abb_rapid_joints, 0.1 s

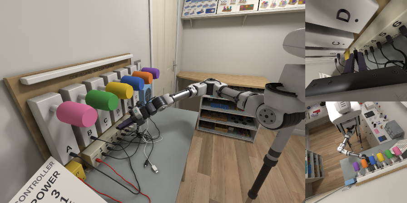R joints 52 90 -94 107 54 -27 101, 880 139 979, 70 57 -43, -1 -60 -80, 12. Torso joints 627. Base. Camera 503 604 1391, 36 -83 -43, -92 -39 -2
MoveAbsJ [52.0,89.7,-94.5,107.1,53.9,-26.6,101.3], vmax, fine, tool0;
g_MoveTo 11.9;
Set_torso [626.9];
Set_base [0.0,0.0,0.0];

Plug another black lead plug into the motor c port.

MoveAbsJ [51.4,90.0,-94.2,106.7,54.3,-26.9,101.3], vmax, fine, tool0;
g_MoveTo 0.0;
Set_base [0.2,0.0,0.0];
